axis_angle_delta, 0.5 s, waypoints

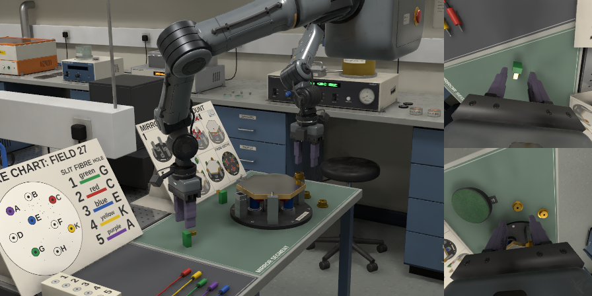R 250 -160 124, 0 0 -100, -100 10 0, 46. L 383 330 76, 0 0 -100, 89 -46 0, 44. Base. Camera -481 1535 695, 51 -82 -27, -85 -52 -2

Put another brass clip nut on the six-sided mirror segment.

right position: 0.0 -0.2 -9.8; rotation: 0.00 0.00 1.00 1.5
left position: 0.0 0.0 0.0
base: 0.0 0.0 0.0
